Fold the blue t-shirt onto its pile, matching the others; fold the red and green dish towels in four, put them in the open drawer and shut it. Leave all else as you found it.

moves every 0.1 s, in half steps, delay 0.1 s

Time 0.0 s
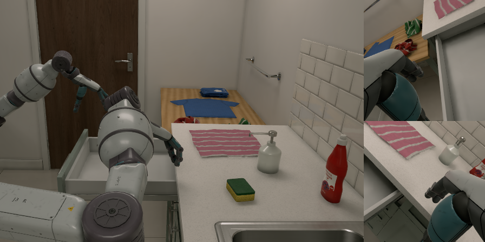C520 R485633512501600500592499540119t521486652i530630654m506630655e475611391 L398630638499600500408499461119t521513652i530370654m506370654e284642619

hold
E510493
E535474
E568450
E599427
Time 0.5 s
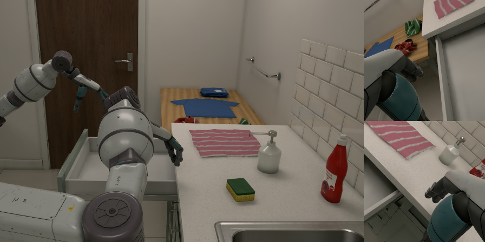C520 R485633512501600500592499540119t521486652i530630654m506630655e475611391 L398630638499600500408499461119t521513652i530370654m506370654e284642619

E615416
E612418
E590434
E555459
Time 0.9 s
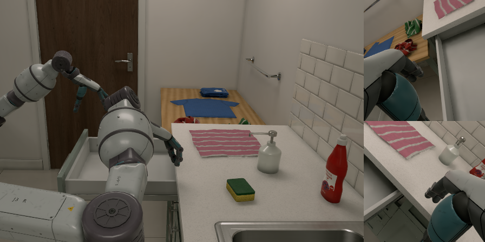C520 R485633512501600500592499540119t521486652i530630654m506630655e475611391 L398630638499600500408499461119t521513652i530370654m506370654e284642619

hold
hold
hold
hold
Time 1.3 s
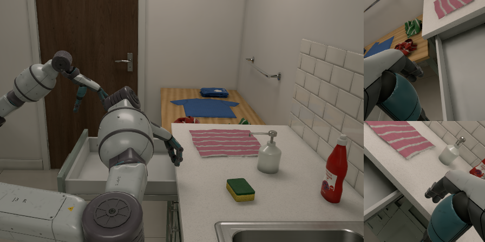C520 R485633512501600500592499540119t521486652i530630654m506630655e475611391 L398630638499600500408499461119t521513652i530370654m506370654e284642619

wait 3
R500492500e498510506 L500492500e498490500
R500482500e498516512 L500482500e494476500
R498472500e496510514 L498470500e492464500
R498464500e494500514 L498464498e492456500
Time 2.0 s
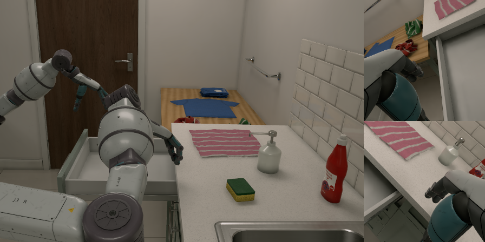C520 R485631512500600500592499539119t521486652i530630654m506630655e475613392 L398628638499600500408499461119t521513652i530370654m506370654e283640619

R498452500e492490514 L500454500e492448500
R500446500500500498500e492484516 L500446500e492440502
R500446500e492480514 L500444500500500498500e492438502
R500450500e494476512 L500448500e492444502
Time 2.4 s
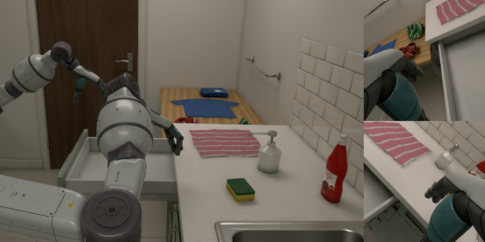C520 R485621511501600501592499539119t521486652i530630654m506630655e473611395 L398618637499600500408499461119t521513652i530370654m506370654e282628619

R500460500e494476508 L500462500e496458500
R500464500e494478508 L500462500e498460500
R500460502e494476508 L500462500e498458500
R500460500e494474506 L500460500e496456500
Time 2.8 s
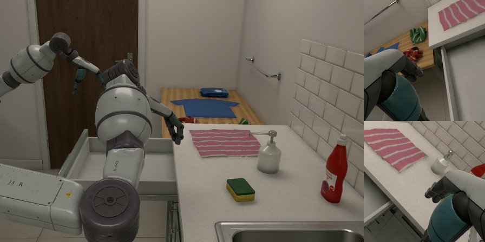C520 R484611511501600500592499539119t521486652i530630654m506630655e472606397 L398608637500600500408500461119t521513652i530370654m506370654e280618619

R500462500e494472504 L500462500e496458500
R500462500e494474506 L500462500e496458500
R500464500e492474504 L500466500e496462498
R500458500e492470506 L500458500e496454498
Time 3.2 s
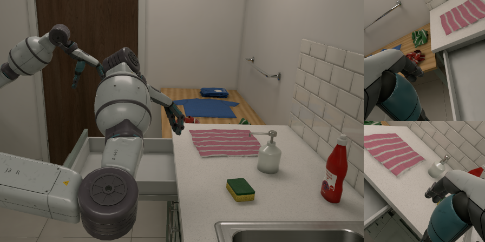C520 R484602512501600501592499539119t521486652i530630654m506630655e471601398 L398600637500600500408500461119t521513652i530370654m506370654e280608619

R500458500e492468504 L500456500e496452498
R498456500e492468504 L500456500e496452498
R498458500e490468504 L500458500e496454498
R500454502e488466504 L500452500e494448498
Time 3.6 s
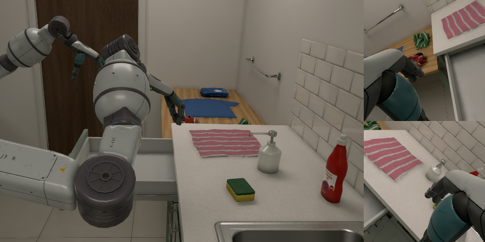C520 R484593511501600500592499539119t521486652i530630654m506630655e469594400 L398591637500600500408500461119t521513652i530370654m506370654e279598619

R500454500e488464504 L500452500e492446498
R500456500e486466504 L500456500e492448498
R500460500e484470504 L500460500e492450496
R500462500e482472502 L500460500e492450496
